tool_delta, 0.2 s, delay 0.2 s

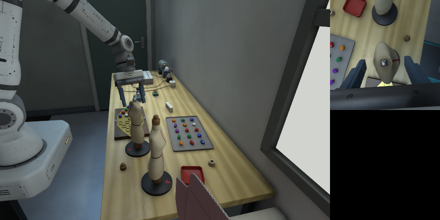R -120 326 683, 21 90 -39, -88 0 -47, 69. Base. Camera 562, 1 47 88, 100 -1 0

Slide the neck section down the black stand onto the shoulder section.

R565490465506500488500
